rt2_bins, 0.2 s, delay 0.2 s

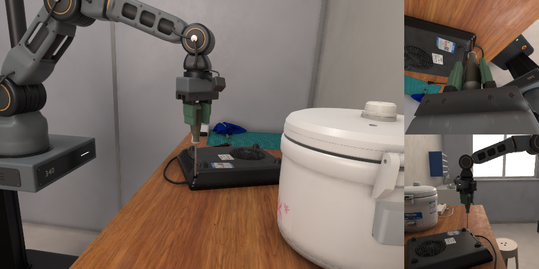R 593 -26 191, 1 1 -100, -69 -72 -1, 32. Camera 700 -672 313, -14 96 -24, 99 15 4

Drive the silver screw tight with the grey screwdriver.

0 128 127 128 129 129 38 255
